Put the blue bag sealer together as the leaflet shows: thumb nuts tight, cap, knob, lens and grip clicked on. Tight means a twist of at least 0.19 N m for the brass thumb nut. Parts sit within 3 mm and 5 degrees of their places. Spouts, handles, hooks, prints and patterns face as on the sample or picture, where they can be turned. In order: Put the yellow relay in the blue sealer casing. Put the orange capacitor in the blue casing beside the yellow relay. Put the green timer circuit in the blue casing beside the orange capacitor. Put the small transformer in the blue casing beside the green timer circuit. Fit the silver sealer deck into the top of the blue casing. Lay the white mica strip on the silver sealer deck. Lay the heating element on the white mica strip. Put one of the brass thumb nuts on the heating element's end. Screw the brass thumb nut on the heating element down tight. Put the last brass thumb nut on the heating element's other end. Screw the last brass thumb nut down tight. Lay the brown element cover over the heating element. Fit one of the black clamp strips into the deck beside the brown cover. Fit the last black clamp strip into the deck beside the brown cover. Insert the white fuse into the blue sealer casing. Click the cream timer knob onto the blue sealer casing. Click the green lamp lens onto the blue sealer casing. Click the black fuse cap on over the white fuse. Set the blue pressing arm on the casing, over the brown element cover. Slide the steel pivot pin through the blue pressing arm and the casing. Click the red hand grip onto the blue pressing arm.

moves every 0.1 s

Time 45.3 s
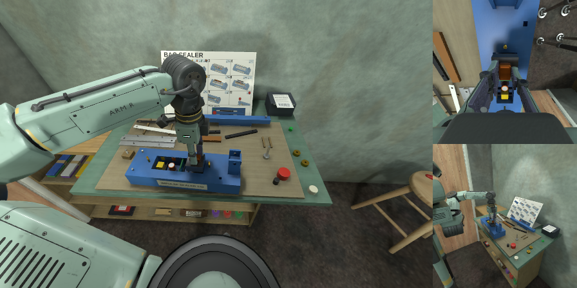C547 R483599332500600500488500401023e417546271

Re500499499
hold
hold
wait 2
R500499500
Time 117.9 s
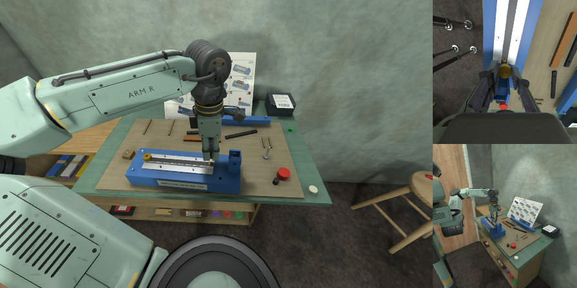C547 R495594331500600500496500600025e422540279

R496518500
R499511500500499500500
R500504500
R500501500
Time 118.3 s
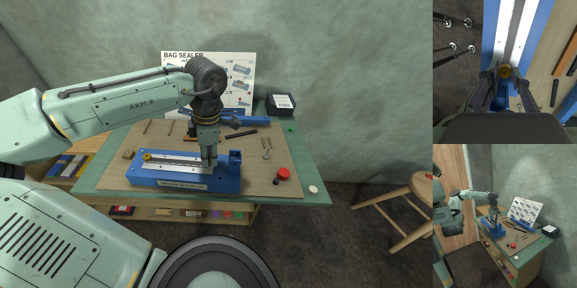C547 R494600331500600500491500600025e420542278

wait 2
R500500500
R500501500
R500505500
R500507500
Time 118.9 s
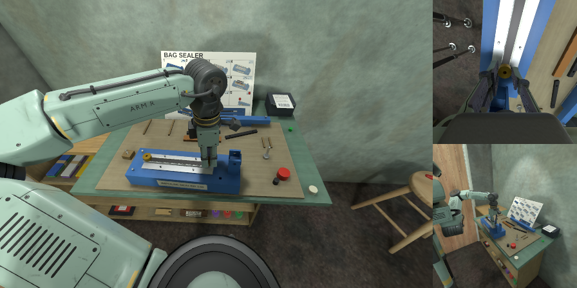C547 R494601331500600500492500600025e420543278

R500505500
hold
hold
R500501500500522500504
R500501500500544500500e495522509
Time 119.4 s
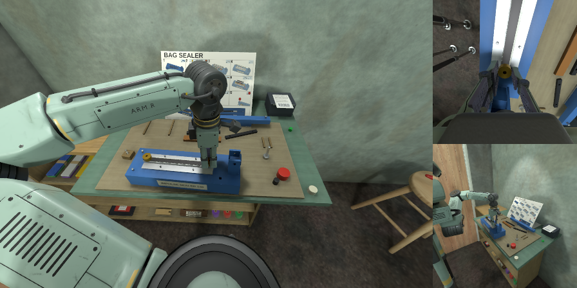C547 R494602331500600500504500600025e419545280

R500501500500553500500
R500501500500554500500
R500501500500554500500e497524511
R499501500500553500500e499508503
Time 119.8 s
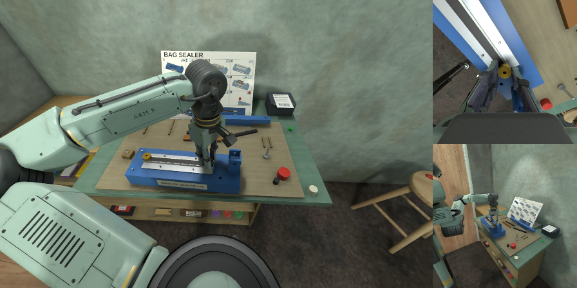C547 R494601331500600500573500568025e418556284

R499501500500555500500e499506502
R500501500500554500500e500500500
R500501500499553500500e500503502
R500501500499553500500e500500500
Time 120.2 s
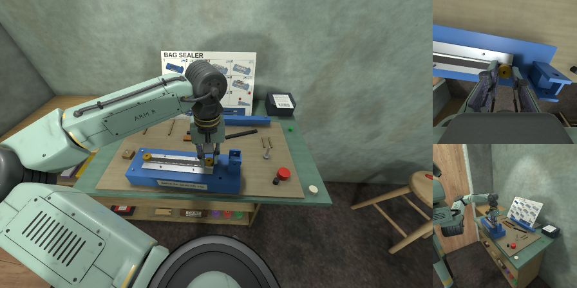C547 R494602331500600500600500494025e418557285

R500501500500553500500e500499499
R500501500500553500500e499497498
R500501500500553500500e500502501
R500501500500554500500e500501500
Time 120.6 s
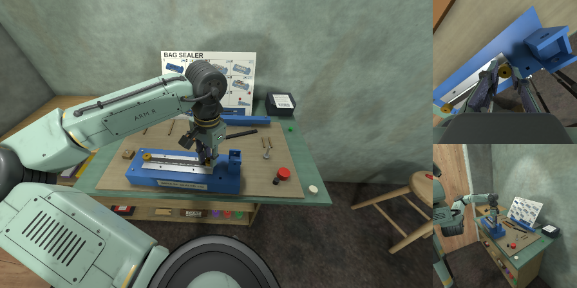C547 R494602331500600500565500424025e418556285

R500501500500553500500e500503501
R500501500500553500500e500500500
R500501500499552500500e500496499
R500501500500552500500e501499500
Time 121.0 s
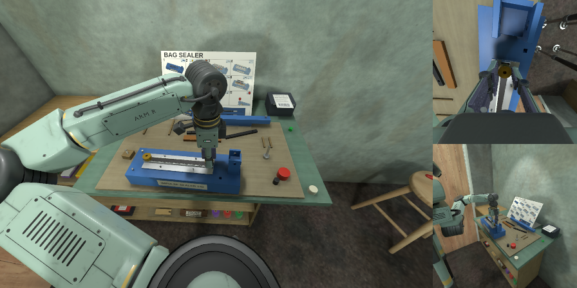C547 R494602331500600500491500400025e418556285

R500501500500554500500e500501500
R500500500499553500500e500503502
R500500500499553500500e500501501
R500500500499554500500e500501501
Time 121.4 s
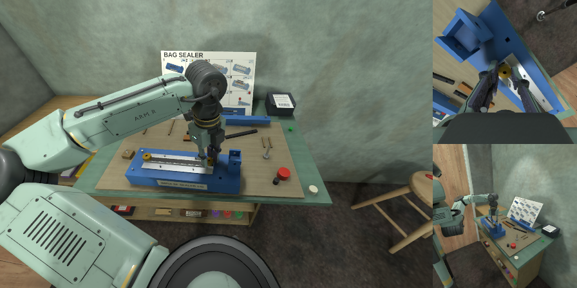C547 R494601331500600500422500438025e418557285

R500500500500552500500e500496498
R500500500500553500500e500502501
R500500500499553500500e500499500
R500500500499553500500e500503502
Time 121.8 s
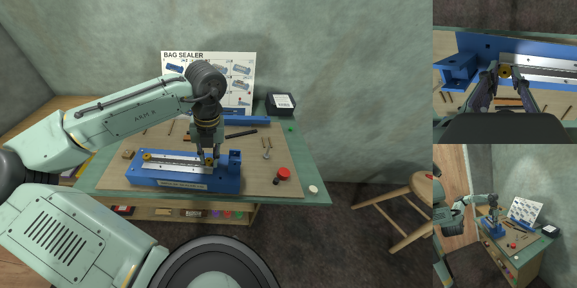C547 R494602331500600500401500511025e418557285

R500500500500554500500e499514506
R500500500500549500500
R500500500500532500500e500515507
hold
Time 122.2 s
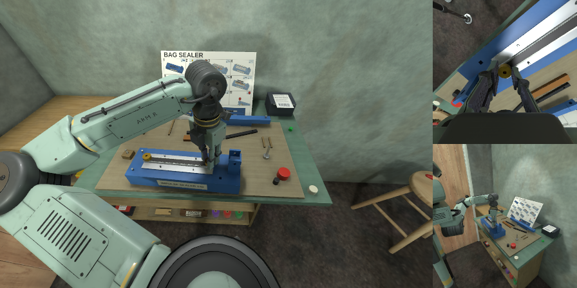C547 R494602331500600500429500570025e418563288

hold
hold
R500500500500489500510
R500500500500476500506e500487494
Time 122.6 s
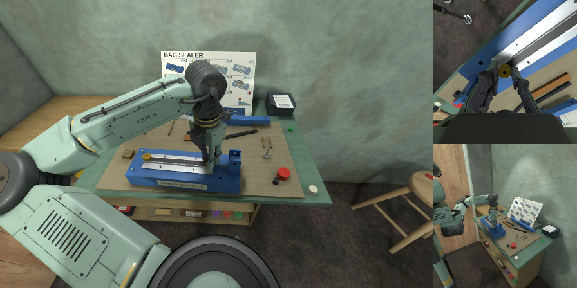C547 R494602331500600500426500567025e418563287

R500500500500462500500
R500500500500451500500e501476489
R500500500500446500500
R499500500500446500500e503475488
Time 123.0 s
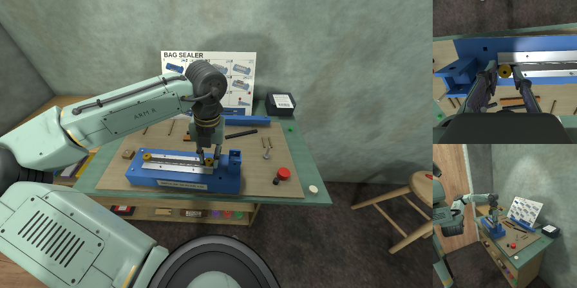C547 R494602331500600500400500506031e418553283

R500500499500446500500
R500500500500446500500e502487494
R500500500500446500500e501495497
R500500500500445500500e500500499
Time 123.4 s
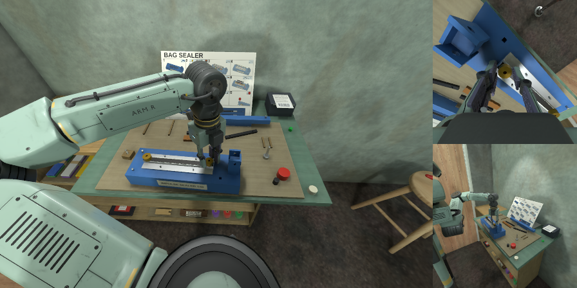C547 R494602331500600500427500431031e419547280

R500500500500446500500e499503501
R500500500500446500500e500499500
R500500500500447500500e500501501
R500500500500445501500
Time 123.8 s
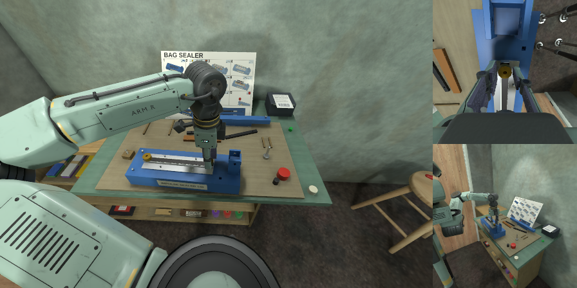C547 R494602331500600500500500400031e419547280

R500500500500446501500e501498500
R500500500500445500500e500500499
R500500500500446500500e499502500
R499500500500446500500e499503501
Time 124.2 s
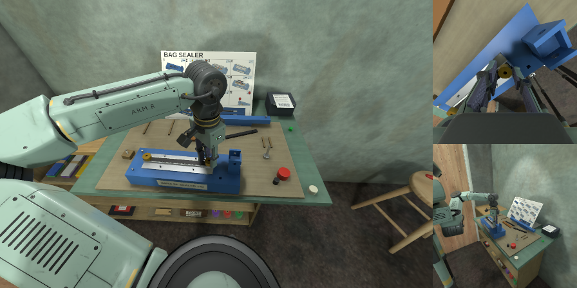C547 R494602331500600499573500431031e420546280

R500500500500446500500e500500500
R500500500500445500500e500502501
R500500500500445501500e500500500
R500500500500446500500e500501500
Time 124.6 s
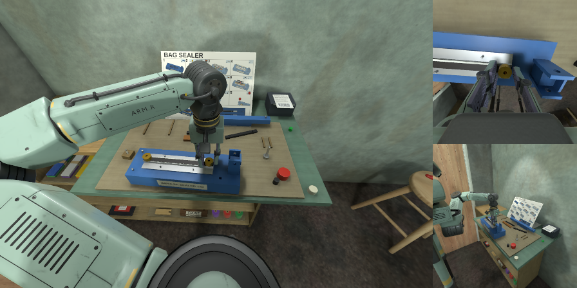C547 R494602331500600500600500505031e419546280

R500500500500445500500e499502500
R500500500500445500500e500499499
R500500500500446501500e500501501
R500500500500445501500e500499500
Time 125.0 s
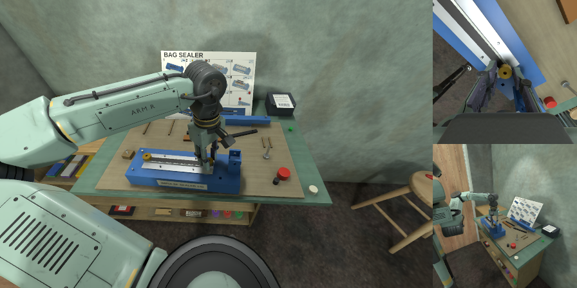C547 R494602331500600500564500577031e419547280

R500500500500447500500e499501500
R500500500500448500500
R500500500501457500500
R500500500501472500490
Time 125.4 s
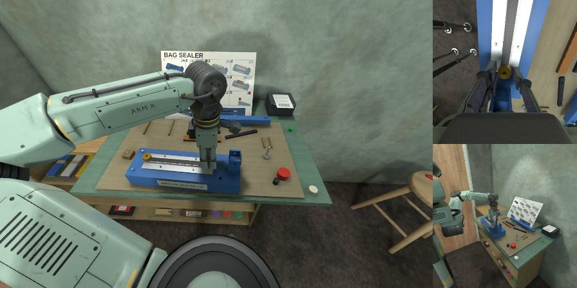C547 R494602331500600500494500600031e420543279

R500500500500507500500
R500500500499539500500
R501500500500553500500
R501500500500555500500e495527512
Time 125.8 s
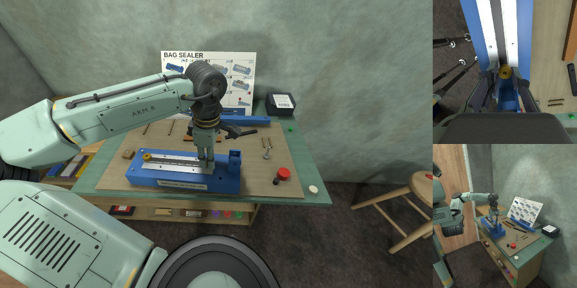C547 R494602331500600500534500594025e419550282

R500500500500555500494
R500500500499555499500e498515506
R500500500499555499500e500505502
R500500499500555500500e501497499
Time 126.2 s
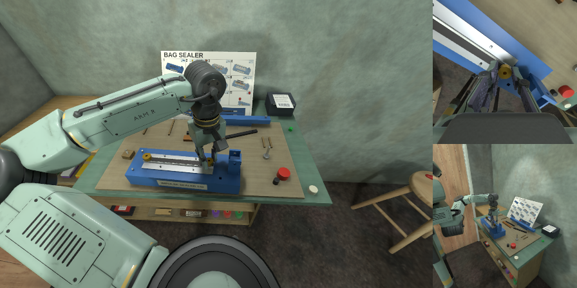C547 R494602331500600500592500538025e418557285

R500500499500555500500e500502501
R500500499500555500500e500500500
R500500499500555500500e500500500
R500500499500555500500e500498499
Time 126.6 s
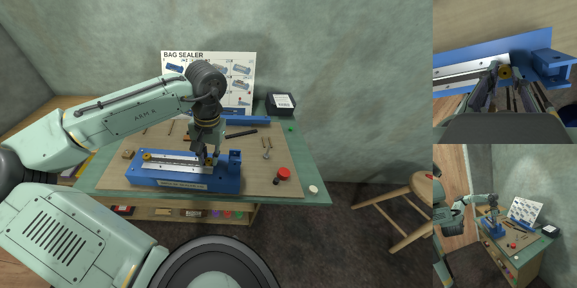C547 R494602331500600500590500457025e418557285

R500500499500555500500e500502501
R499500500500556500500e500501500
R499500500500556500500e500497498
R499500500500555500500e500501500
